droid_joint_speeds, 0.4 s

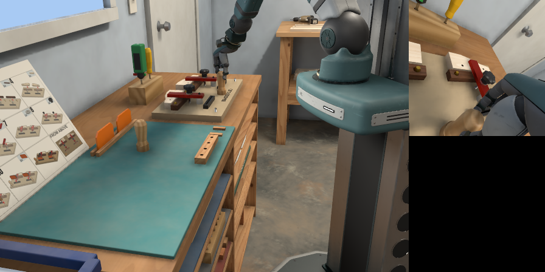R joints 78 35 109 -1 1, 207 -571 901, 0 0 -100, 20 -98 0, 16, tips 15 25 124, 15 68 125, 6 43 68. Torso joints 635. Base. Camera 671 857 1284, -24 -89 -39, -96 27 -3

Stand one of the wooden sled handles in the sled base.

[0.14, 0.03, -0.38, 0.33, 0.00, 0.99, 0.000, 0.000, 0.000, 0.000, 0.000, 0.000, 0.000, 0.000, -0.007, 0.000, 0.000, 0.000, 0.000]
